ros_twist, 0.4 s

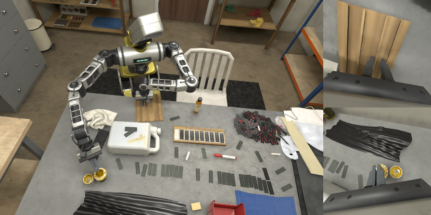R 696 -362 842, 60 14 -79, 22 -98 0, 1. L 280 -27 748, 0 -1 -100, -14 -99 1, 20. Base. Camera 1096 -170 1848, -56 18 -81, 25 97 4

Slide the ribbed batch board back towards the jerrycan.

right_twist: {linear: {x: 0.000, y: 0.000, z: 0.000}, angular: {x: 0.00, y: 0.00, z: 0.00}}
right_gripper: {position: 0.000}
left_twist: {linear: {x: 0.001, y: 0.003, z: -0.062}, angular: {x: 0.02, y: 0.00, z: 0.00}}
left_gripper: {position: 0.020}
cmd_vel: {linear: {x: 0.000, y: 0.000}, angular: {z: 0.000}}
